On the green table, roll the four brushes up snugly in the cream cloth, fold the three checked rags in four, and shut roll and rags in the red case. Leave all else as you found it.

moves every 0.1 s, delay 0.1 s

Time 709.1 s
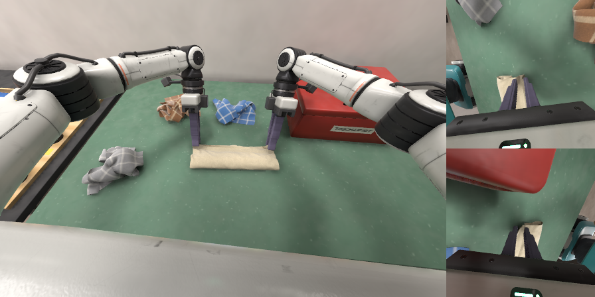C554 R542613332492589454499454411018e580545296 L476613337498589455501545589018e430541310 E506554

R501484498512500499511 L497484497511500499511
R501484496512500499500 L498484495512500499500
R501485494512500499516 L499486492512500498515
R502490491511500498500 L499490488511500499500
R502495488510500498516 L500494484510500500515e480488492
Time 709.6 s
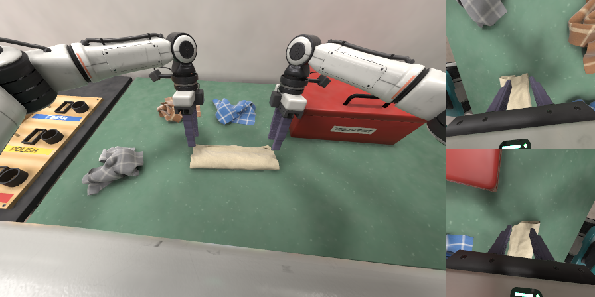C554 R543606331494596474498474403056e595539291 L475606334500597474502526597055e415534307 E506554

R501499485510500498500 L501498481510500500500
R501501484510500497516 L502501480510500500516
R500502485510500497500 L502503481510500500500
R500504488509500498500 L502504483509500500500
R501506491505500499500 L502506487505500500500
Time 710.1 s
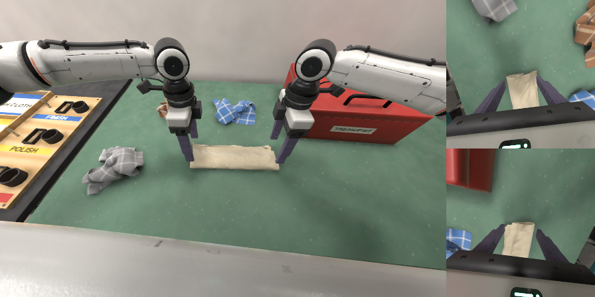C554 R543604324499600493497493400088e606537284 L475604326500600493502507600086e405530302 E506554

R500509493 L501508491
R500511496 L501511494
R500510498 L501511496
R500506499 L501506497
L500502499
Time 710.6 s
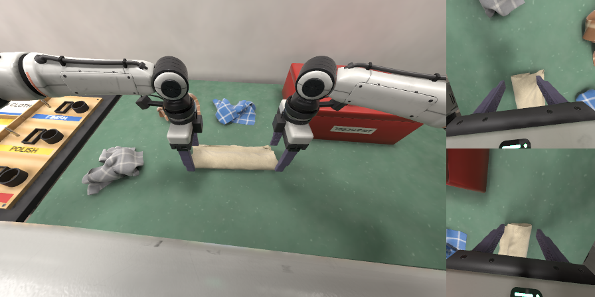C554 R544609320500600500497500400088e609539282 L476609320500600500502500600086e404532302 E506554

hold
hold
R500505500 L500504500
R500510500 L500509500500500500497
R500511500 L500511501
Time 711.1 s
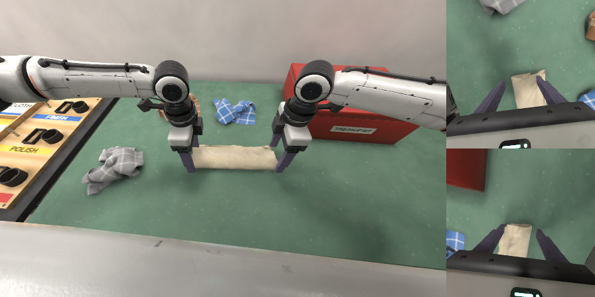C554 R544611320500600499497499400088e608540282 L476611320500600500502500600086e404533302 E506554

R499511500501499500497e500501500 L500510501
R499511500 L500510500
R500509500 L500510500501501500500
R500506500
L500501500
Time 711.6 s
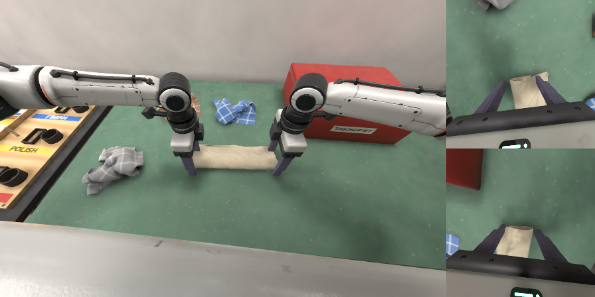C554 R543616320500600500498500400085e608541282 L476616320500600500503500600083e404536302 E506554

hold
R500500500500500500493 L500500500500500500493
hold
R500500500500500500492 L500500500500500500493
hold
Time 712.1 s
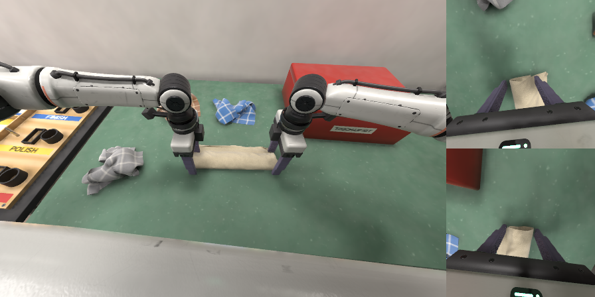C554 R543617320500600500498500400071e608541282 L476616320500600500503500600070e404536302 E506554

R500500499500500500490 L500500501500500500492
R500500499500500500490
hold
hold
R500500500500500500492 L500500500500500500490
L500500500500500500490
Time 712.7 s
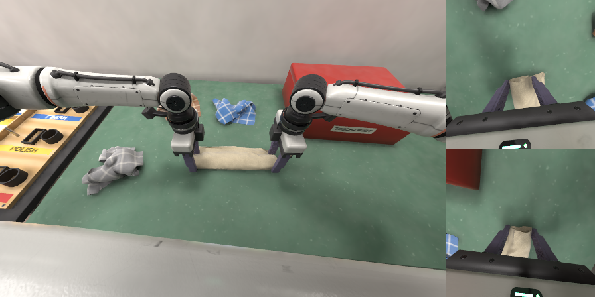C554 R543617319500600500498500400060e608541282 L476616320500600500503500600061e404536302 E506554

R500500499500500500503
hold
hold
R500500500500500500493 L500500500500500500493
R500500500500500500490
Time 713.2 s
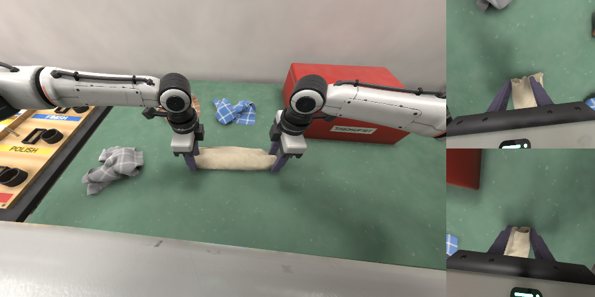C554 R543617319500600500498500400055e608541282 L476616320500600500503500600051e404536302 E506554

R500500500500500500490
R500500500500500500490
hold
hold
R500500500500500500492 L500500500500500500492
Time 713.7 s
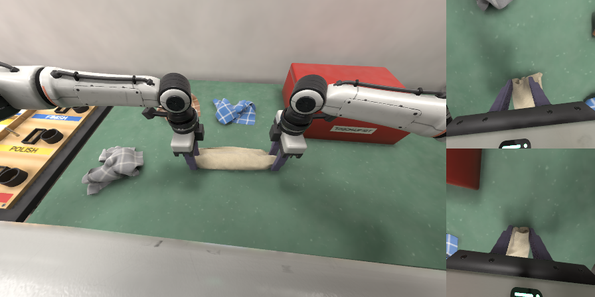C554 R543617319500600500498500400045e608541282 L476616320500600500503500600044e404536302 E506554

hold
R499500499
hold
R500500500
hold
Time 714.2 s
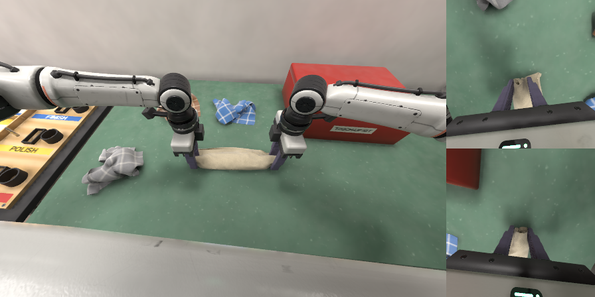C554 R543617319500600500498500400037e608542282 L476616320500600500503500600037e404536302 E506554

L501500500500500500503
R500500500500500500492 L500500500500500500493
L500500500
L500500500500500500490
R500500499
R500500499500500500492 L500500500500500500492
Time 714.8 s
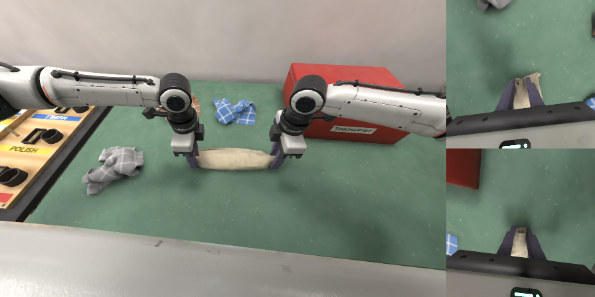C554 R543617319500600500498500400029e608542282 L476616320500600500503500600029e404536302 E506554

hold
R500500500500500500503
hold
L500500501
hold
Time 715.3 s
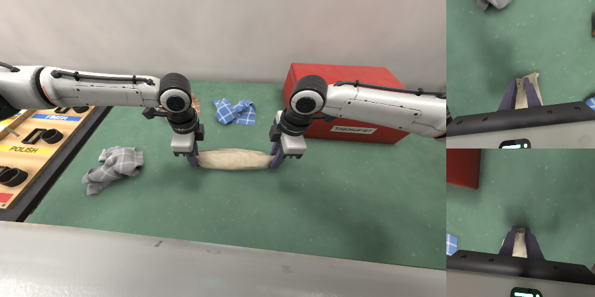C554 R543617319500600500498500400024e608542282 L476616320500600500503500600022e404536302 E506554

L500500500500500500503
hold
hold
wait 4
R500500500500500500497 L501500500500500500497
hold
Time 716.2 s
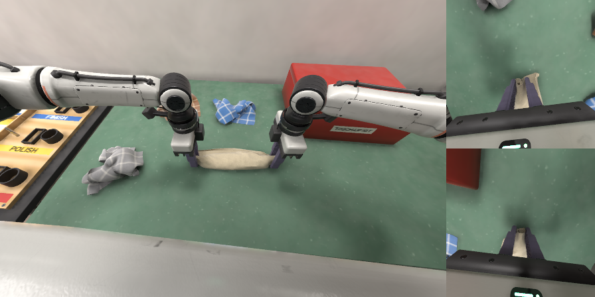C554 R543617319500600500498500400024e608542282 L476616320500600500503500600025e404536302 E506554

R499500500
R499500500500500500497
hold
L500500500500500500497
hold
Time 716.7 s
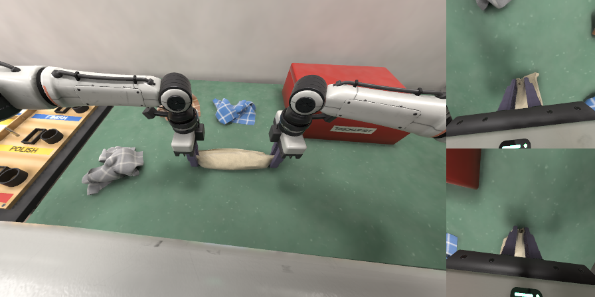C554 R543617319500600500498500400019e608542282 L477616320500600500503500600022e405536302 E506554

L500500500500500500497
hold
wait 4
L500500500500500500503
hold
hold
